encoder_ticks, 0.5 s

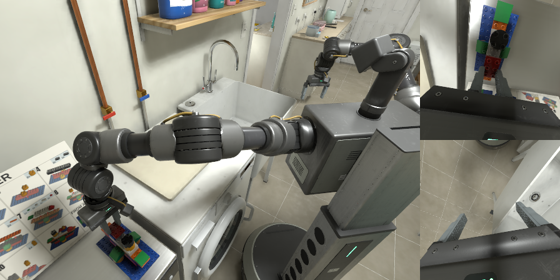R joints 120 16 -117 86 -75 30 156, 576 -173 142, 0 0 -100, 0 100 0, 110. L joints 48 132 -90 69 -67 37 81, -80 810 116, 1 1 -100, -72 69 0, 25. Torso joints 647. Base. Camera -460 598 733, 76 -14 -63, -15 -99 3
3414,2234,717,3022,1199,2389,3828,110,2593,3554,1027,2838,1282,2464,2970,25,647,0,0,2048

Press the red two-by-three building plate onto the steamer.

3415,2230,718,3021,1198,2390,3831,110,2615,3542,1007,2833,1292,2451,2973,0,647,0,0,2048
